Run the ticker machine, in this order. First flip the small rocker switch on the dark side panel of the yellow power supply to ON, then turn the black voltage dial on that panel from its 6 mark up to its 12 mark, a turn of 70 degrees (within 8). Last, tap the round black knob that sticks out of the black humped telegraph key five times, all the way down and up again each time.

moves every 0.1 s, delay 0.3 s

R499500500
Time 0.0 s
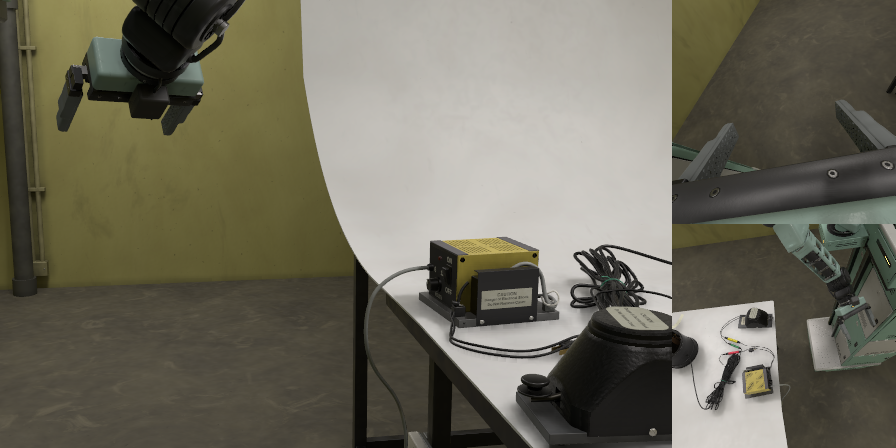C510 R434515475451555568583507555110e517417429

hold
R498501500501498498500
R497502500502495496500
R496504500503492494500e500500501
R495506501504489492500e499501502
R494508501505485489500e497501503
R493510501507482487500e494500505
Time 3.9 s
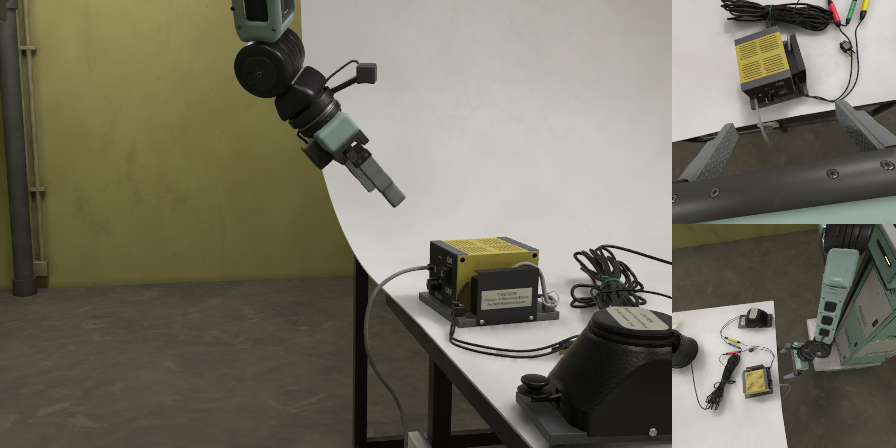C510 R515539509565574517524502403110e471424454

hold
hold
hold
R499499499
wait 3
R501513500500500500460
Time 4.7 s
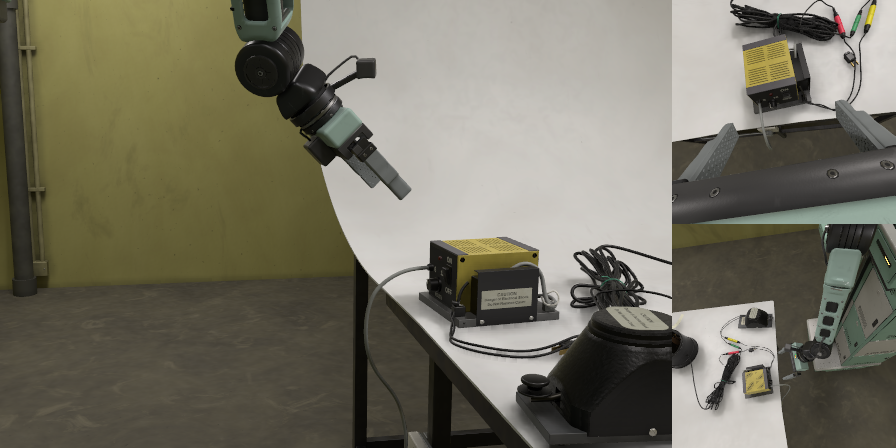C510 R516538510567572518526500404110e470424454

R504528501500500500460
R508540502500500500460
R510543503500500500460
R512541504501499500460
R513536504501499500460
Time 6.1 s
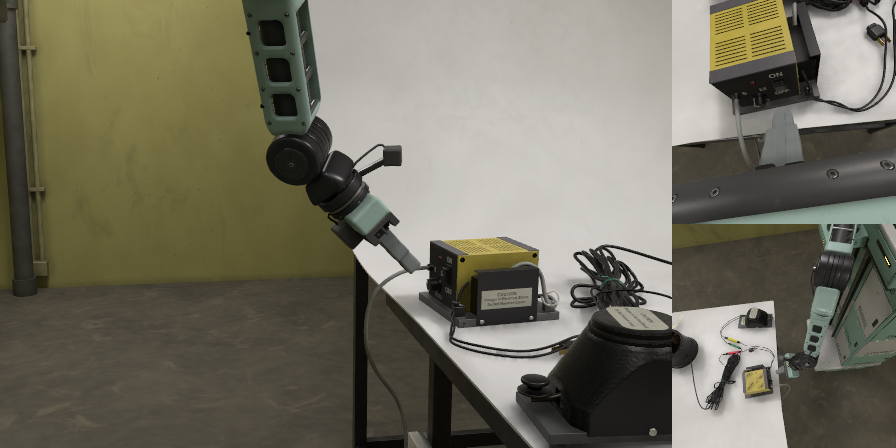C510 R525566513567572519527500404000e474452458

R509504502
R517508505500500499500
R520509504
R515505504
R512501503
R508499503
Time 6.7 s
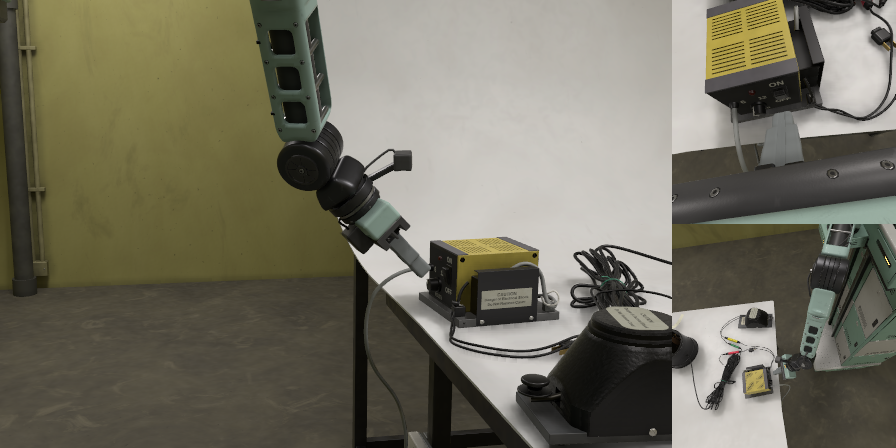C510 R530568514567572519527500404000e477455457

R506497502
R506496501
R507495501
R506496500
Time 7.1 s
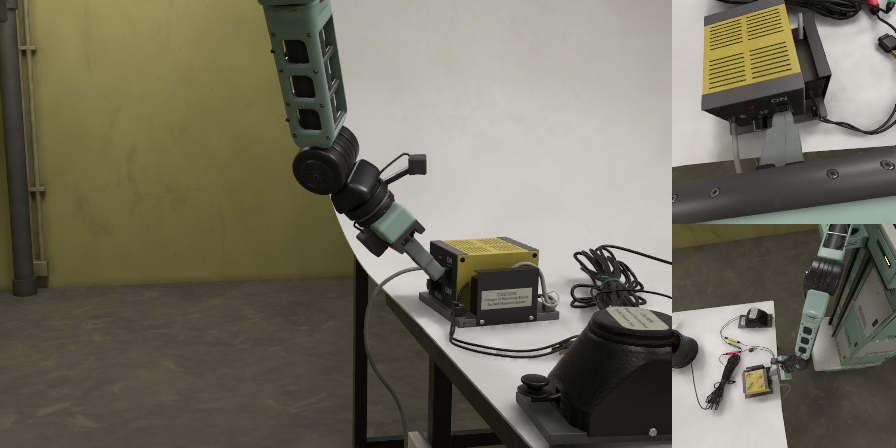C510 R534569516567572519527500404000e480459456

R504497500
hold
hold
hold
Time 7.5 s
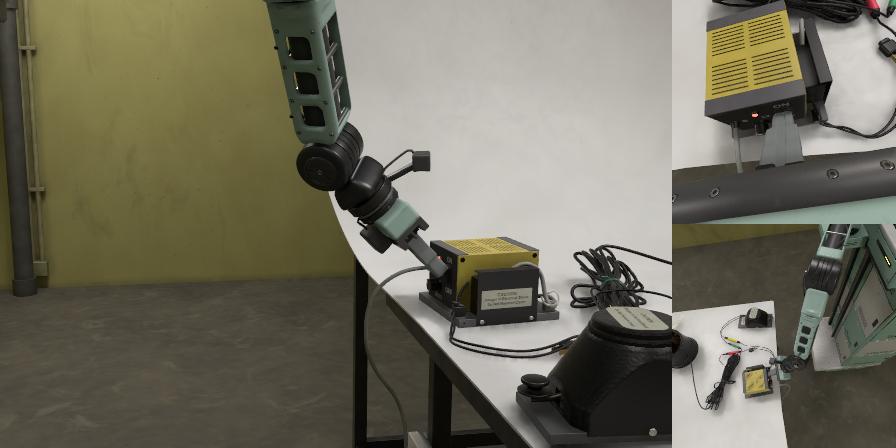C510 R535568516567572519527500404000e481458456

R495500500504497499514
R487501501509494498528
R482506506511492498500e476501505
R485509510511492499529e483510503
R492511512510492499500e490516501
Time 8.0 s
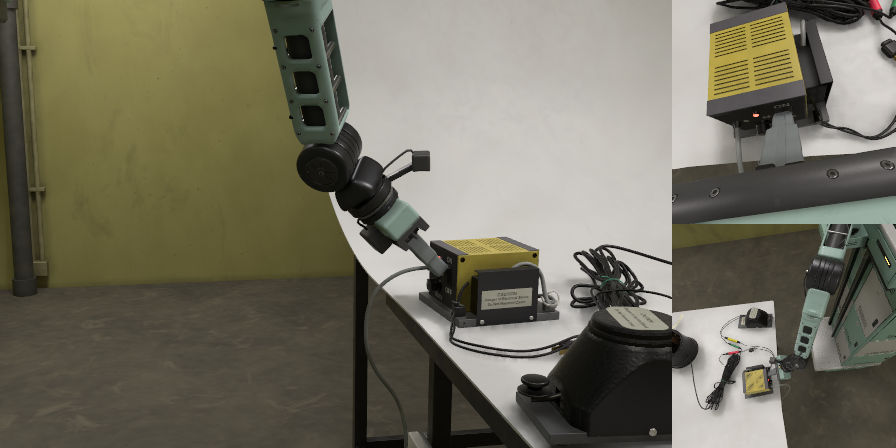C510 R534568516567570523530503405000e480457456

R495510513509493499500
R498507508
R499501504502499500500
hold
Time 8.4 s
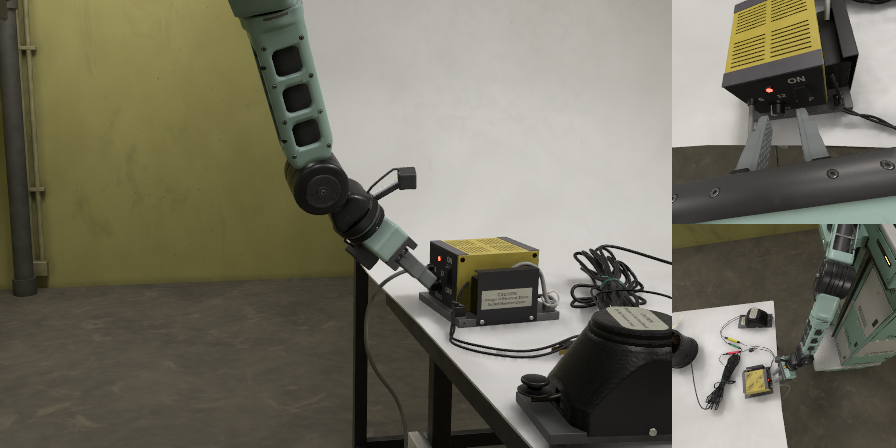C510 R530572521565564541540516410029e472460458

hold
hold
R503503502
R507507504501499500500
R508508504
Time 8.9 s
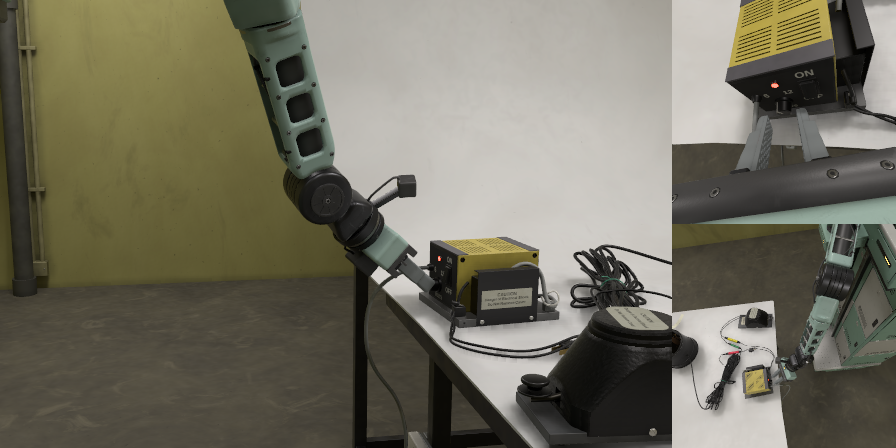C510 R529573522564563544542519411029e472463457

R506506504
hold
hold
hold
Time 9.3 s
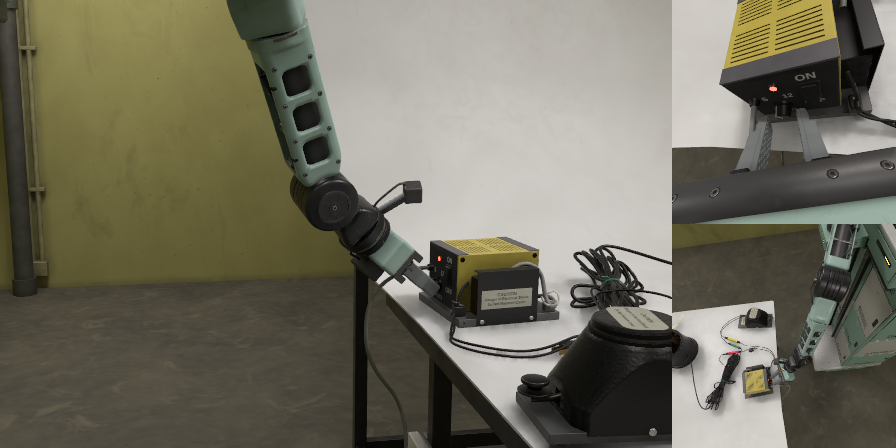C510 R532576524563563545543520412029e473467457

R500500500500500500471
hold
hold
R499499500
hold
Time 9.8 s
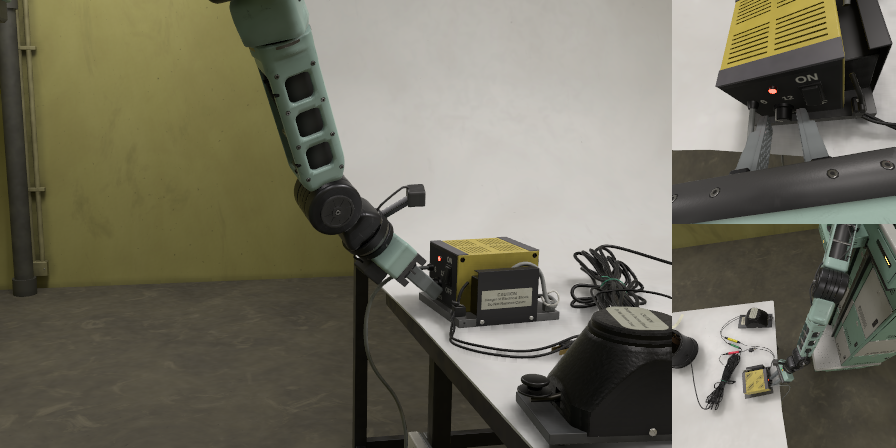C510 R532576524563563545543520412029e474468456

hold
hold
hold
R499499501
hold
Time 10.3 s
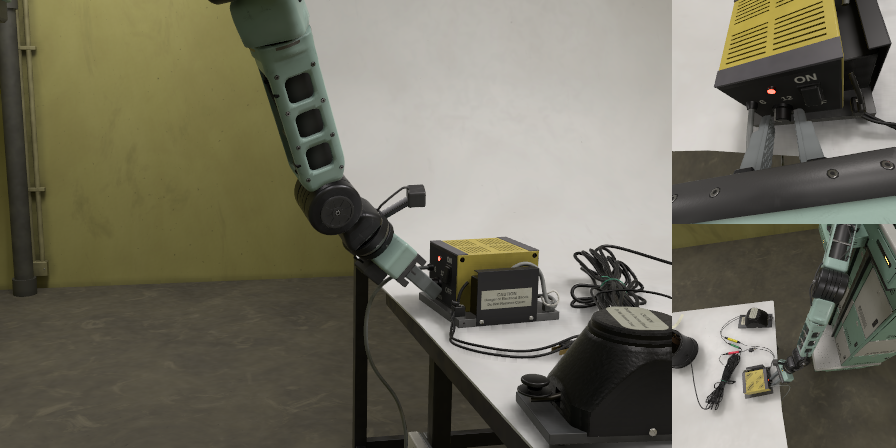C510 R532577524564563545542520412024e474468456

hold
R499499501506501502500
R499498501513503504500
R499498502517504506500
R499498502518505507500
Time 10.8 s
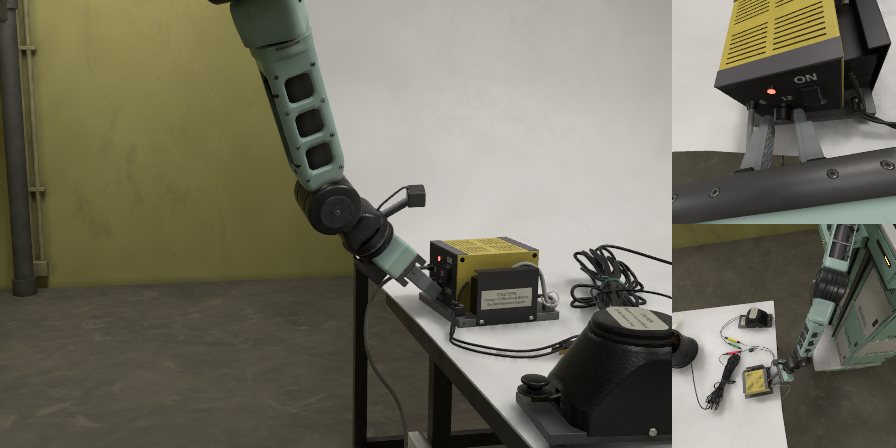C510 R532577524564563545542520412024e474468456

R500498502518505507500
R500498501518505507500
R500498501517505508500
R500498501517505509500
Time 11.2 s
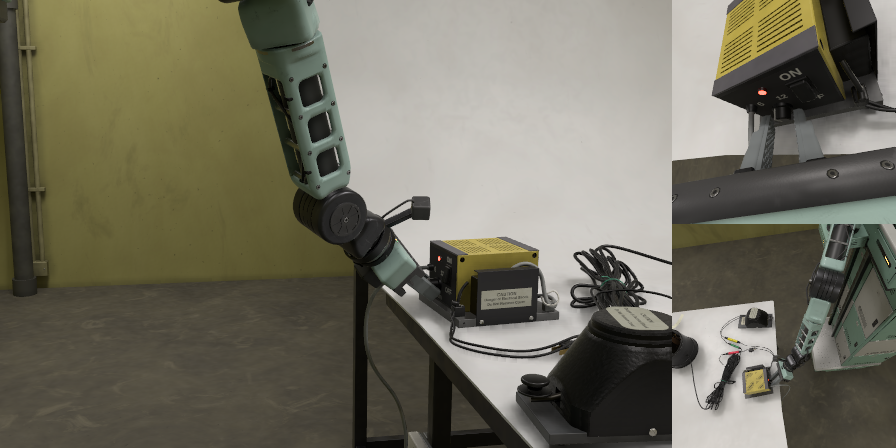C510 R532577525562557554535542416023e477469455

R501498501517505509500
R501498501518504509500
R501498501518503509500
R501498501518503508500e507512494
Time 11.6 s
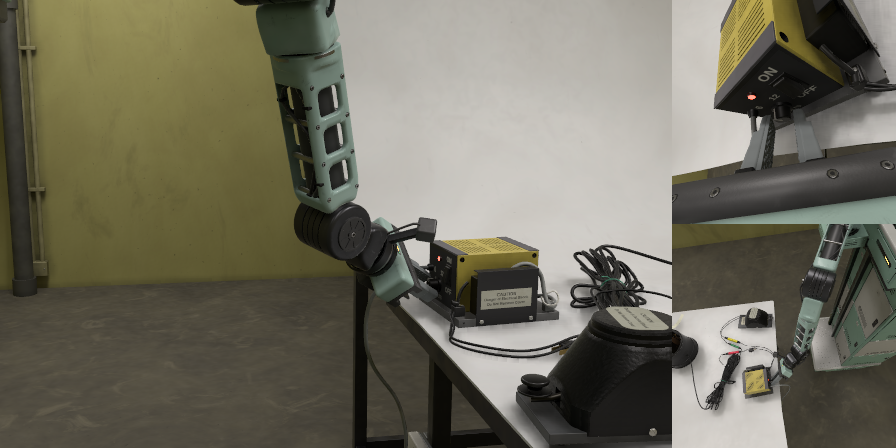C510 R532576525560550563523565427022e483470453

R501498500517503508500e499513497
R501498500517503508500e495514497
R501498500518502509500e495515496
R501498500518502509500e496516495
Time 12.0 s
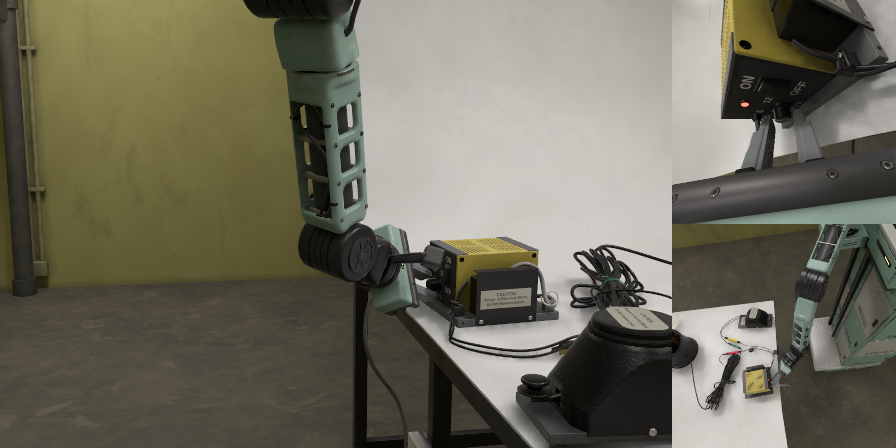C510 R532576526556539573512583446022e488475451

R501498500517502509500e493516496
R501498500514502509500e493514497
R501498499508501506500
R501499499503501503500
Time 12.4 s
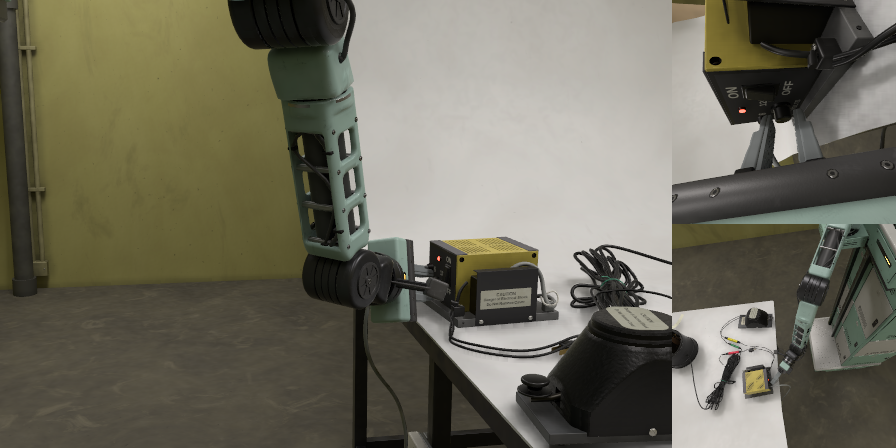C510 R532576526554524580503595469022e486482449

hold
hold
R501499499499501502510
R501499499499501502506
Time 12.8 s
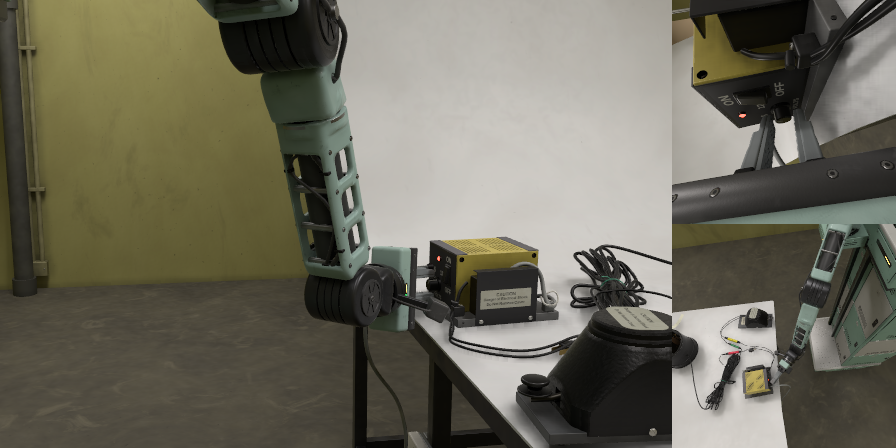C510 R532575526554516583496598483023e484487448

hold
hold
hold
hold
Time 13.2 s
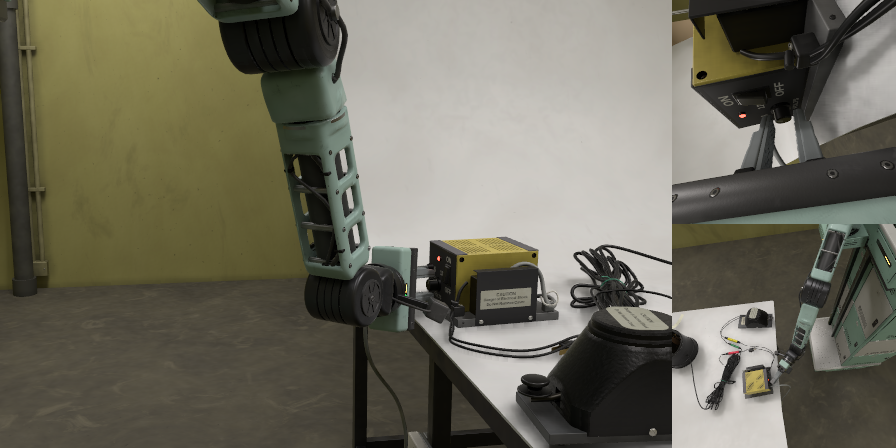C510 R532575526554517583496598483023e484487448

hold
hold
R492497490e488493507
R485494479499500500500e476484513
R483489473492500500500e466471520
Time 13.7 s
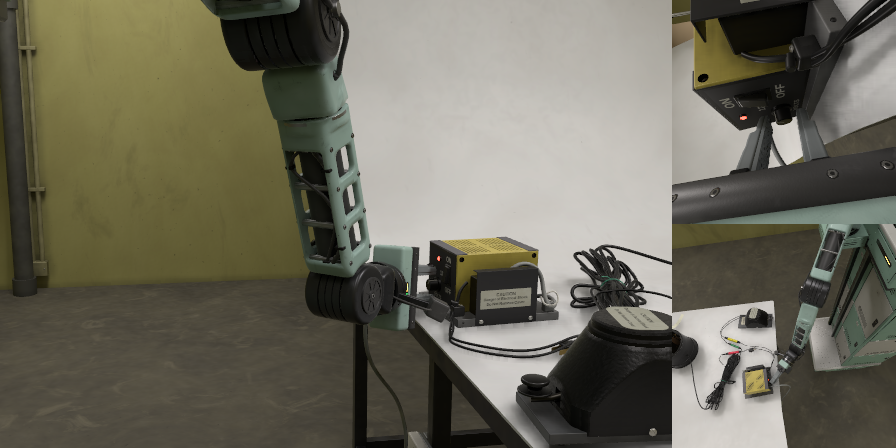C510 R532575526554518582494598483029e484486448

R486486470486500499500e464461520
R491485467482500499500e472456516
R495487463480501499500
R498488462480501499500
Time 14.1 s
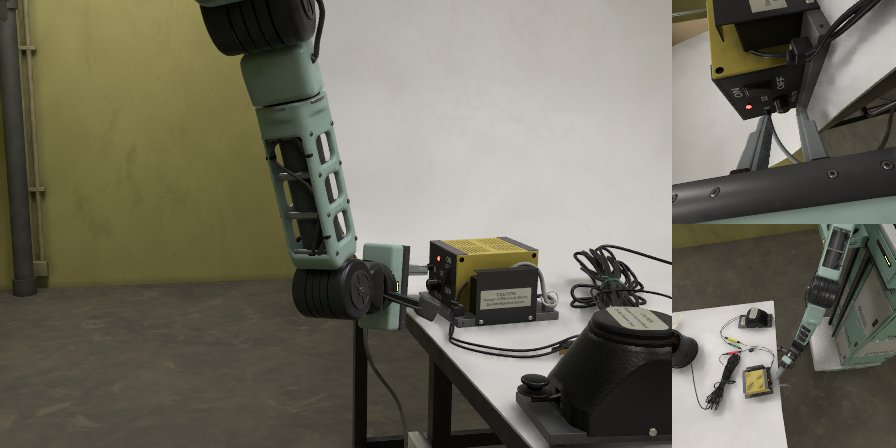C510 R528573519553522582494597478029e476480453

R499490461480500499497
R501491460480500500500
R502492460480500500500e495470502
R503493460481500500492
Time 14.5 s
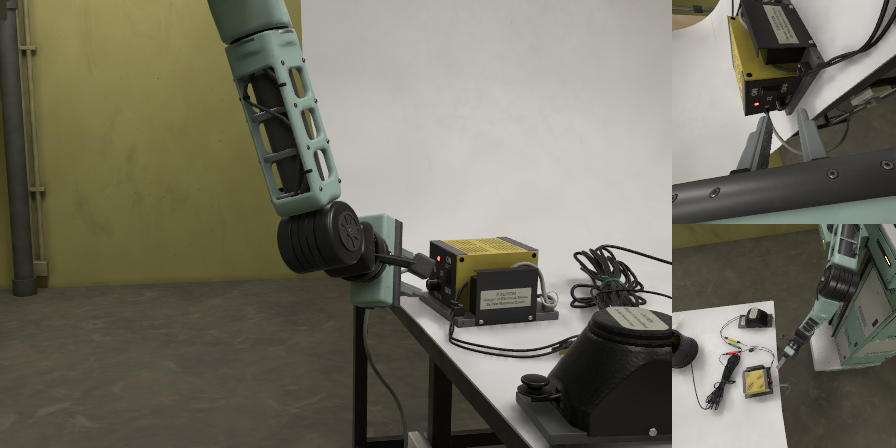C510 R525568505554541573495588454029e468462458

R504493459480500499489
R505493460480501499500
R505493460480500500495e506475497
R505494459481500500500e511477496
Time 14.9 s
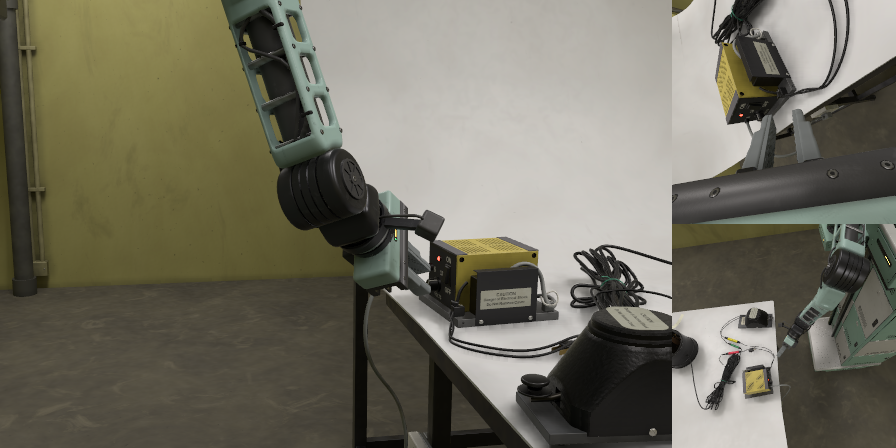C510 R526565488554560559495572431021e466449459

R507494458481501500497e513479495
R506494459481500500500e513480495
R507495459480500500495e513483495
R507496459480500499500e511487496
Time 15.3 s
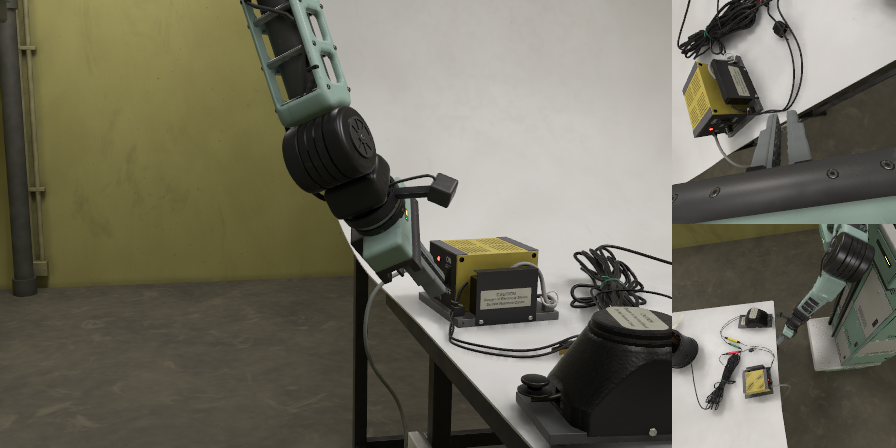C510 R528562471555574540496550414009e468439458

R508496458481500499500e508492497
R508497458481500500500e505496498
R509498458482501500500e504500499
R509501459488501500500e521501495
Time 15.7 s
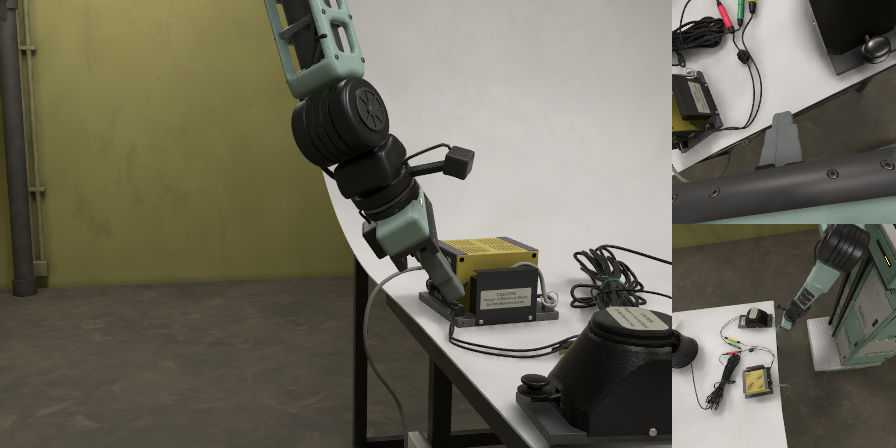C510 R531560454555581518496524403000e473432456

R509504461e541501489
R509508467e545504487
R507510477e533509490
R503508488e517508495
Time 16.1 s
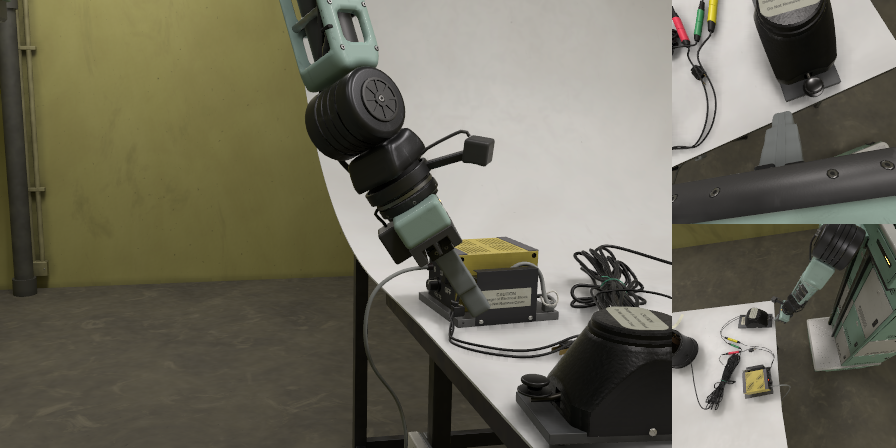C510 R535560437555583499496501400000e478431455

Re504505499
hold
hold
hold
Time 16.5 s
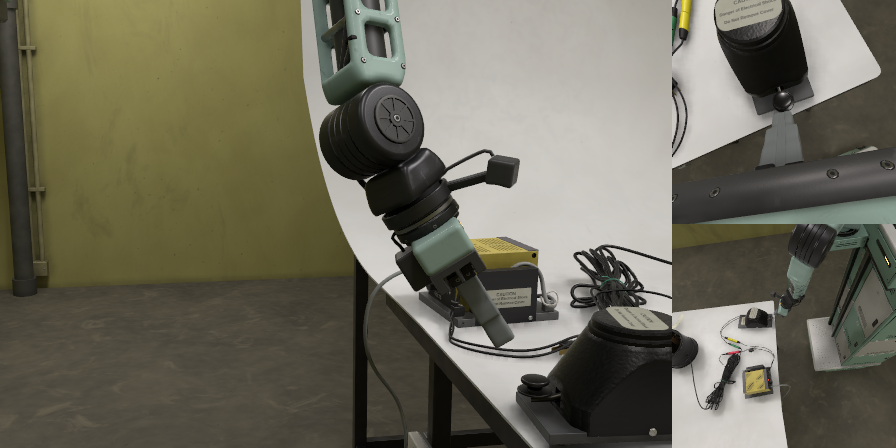C510 R538563427555583498496501400000e492433451

R509503500499499499500
R518507501e517507494
R520510500e525507490
R516510500e523507490
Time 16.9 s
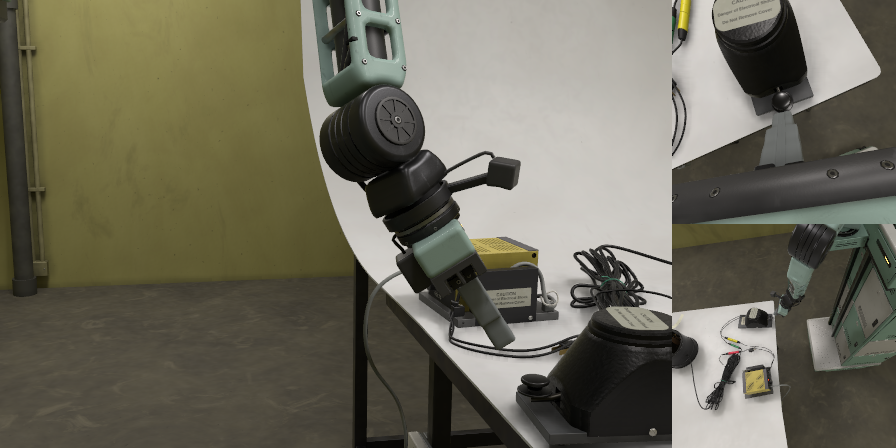C510 R538564427555583498496501400000e491434451

R511509500e511508496
R506507500e506508498
R502507500e504507499
R500506500e502506500
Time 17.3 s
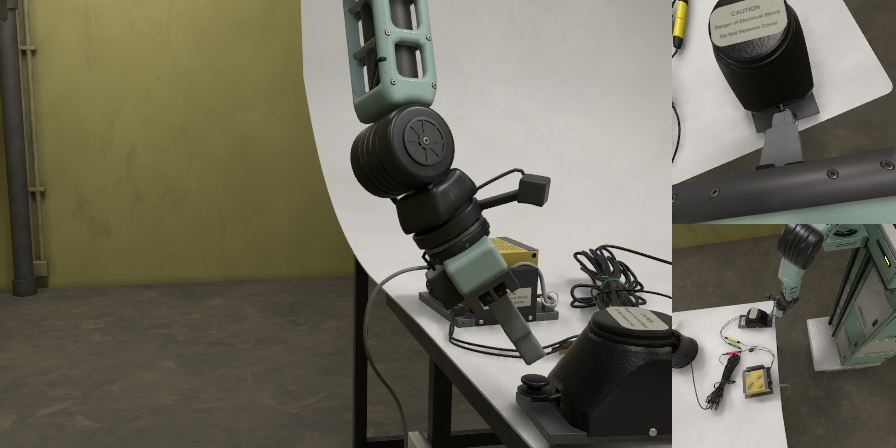C510 R546568427556583498496500400000e499437448

R500506500e500507501
R499505500
R499501500
R499496500
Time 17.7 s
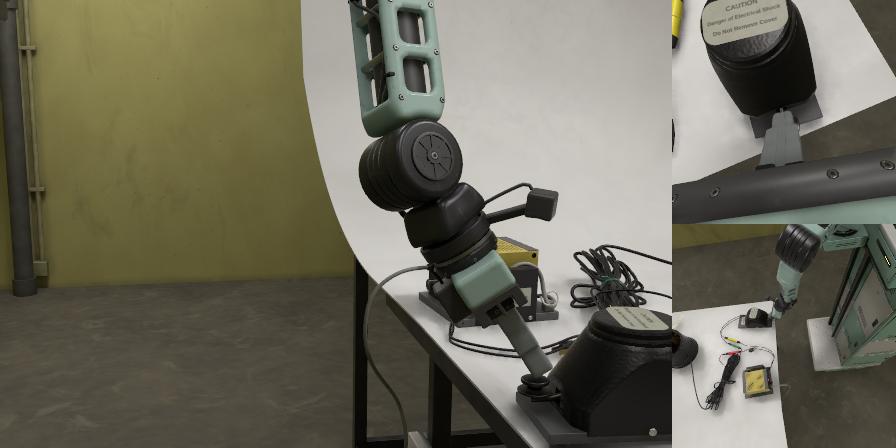C510 R548571427556583498496500400000e501440447

R500493500
R499494499
R499498499
R499503500
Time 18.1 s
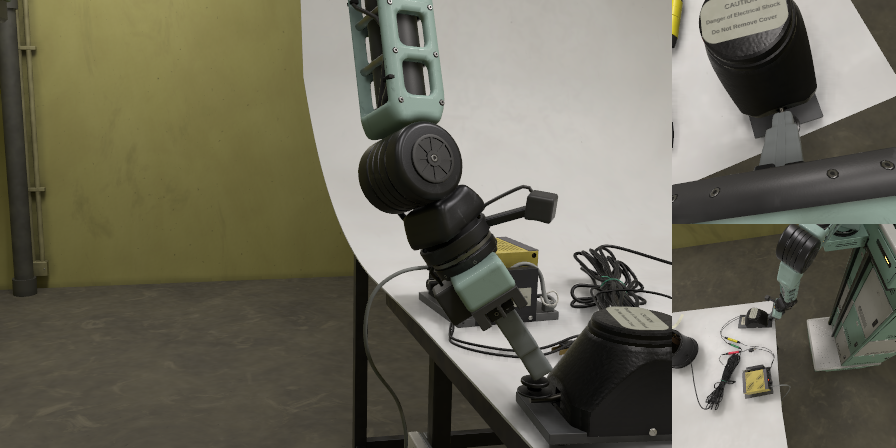C510 R547571427556583498496500400000e501441448

R500506501
R500505500
R499501499
R499496499
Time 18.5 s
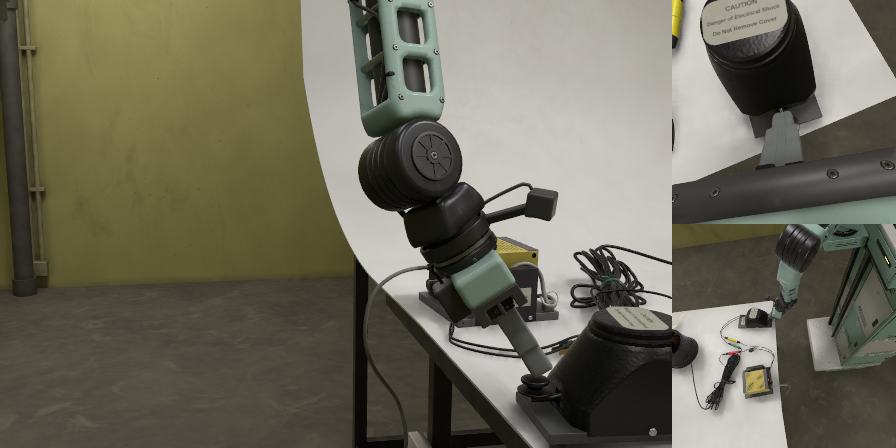C510 R547571427556583498496500400000e501440447

R499493499
R499493500
R500498500
R500503500
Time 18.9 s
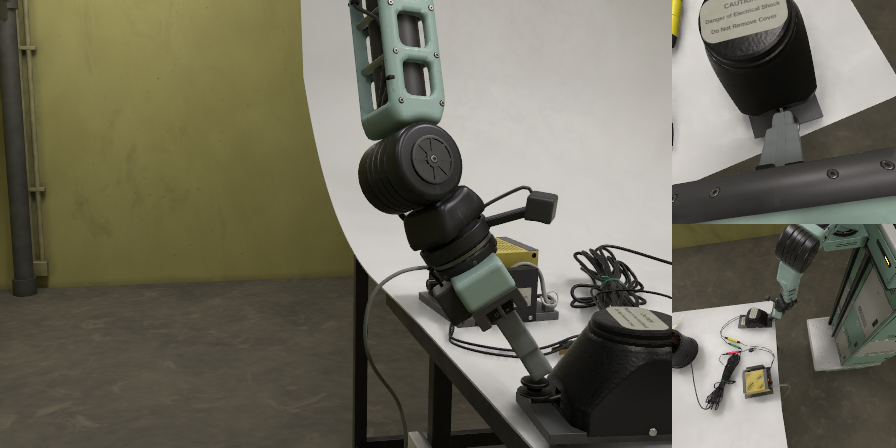C510 R547571427556583498496500400000e501441447

R500506500
R499505500
R499501500
R499496500
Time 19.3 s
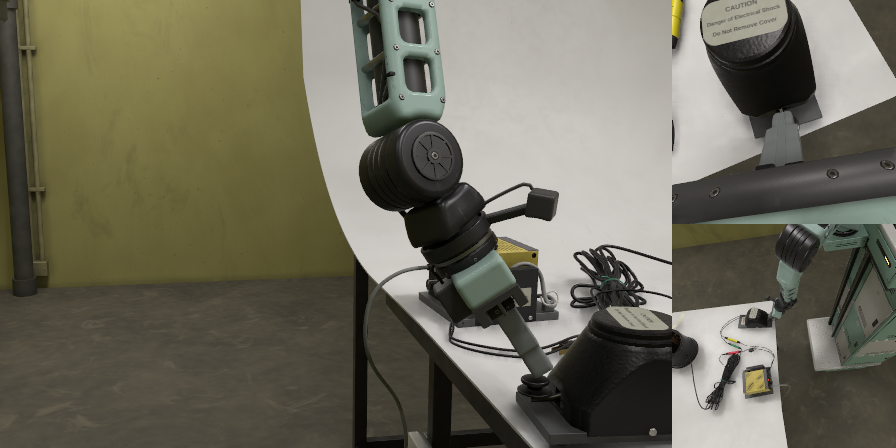C510 R548571427556583498496500400000e501440447

R499493500
R499493500
R499498500
R500503500
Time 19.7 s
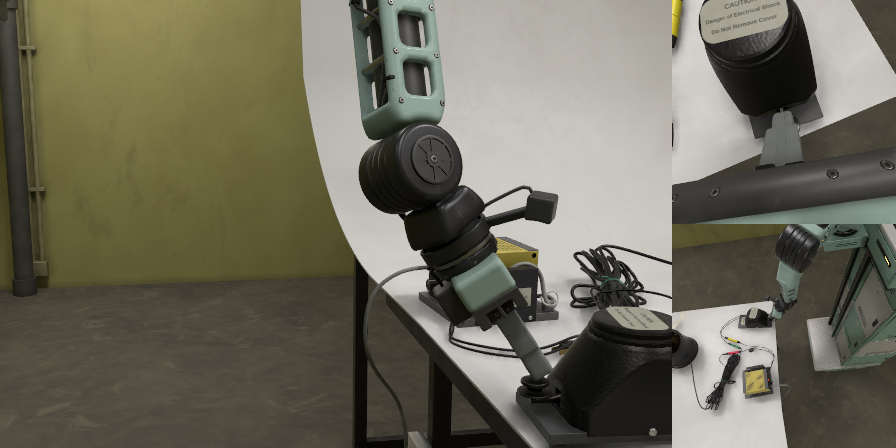C510 R548571427556583498496500400000e501440447

R500506500
R500505499
R499501499e497503502
R499496499
